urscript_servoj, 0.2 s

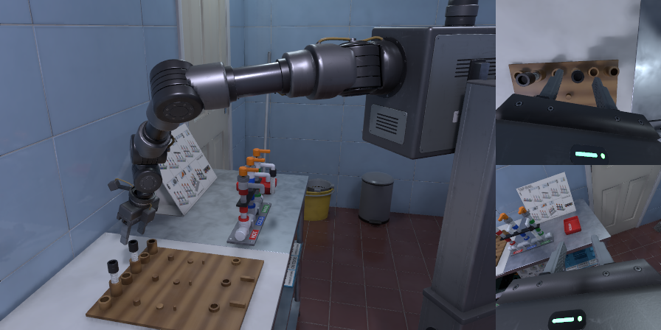R joints 80 54 -123 105 20 -7 -104, 605 -215 293, 66 67 -35, 71 -70 0, 48. L joints 77 81 -123 79 -29 -8 -50, 390 732 133, 28 23 -93, 64 -77 0, 56. Torso joints 932. Camera -646 788 682, 88 -35 -33, -37 -93 -1
servoj([1.4010, 0.9406, -2.1552, 1.8323, 0.3520, -0.1237, -1.8171]) # right
rq_move(144) # right
servoj([1.3411, 1.4189, -2.1385, 1.3767, -0.5012, -0.1356, -0.8673]) # left
rq_move(125) # left
set_torso([0.932])

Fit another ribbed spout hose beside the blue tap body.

servoj([1.3379, 1.4152, -2.1390, 1.3733, -0.4983, -0.1346, -0.8655]) # left
rq_move(158) # left
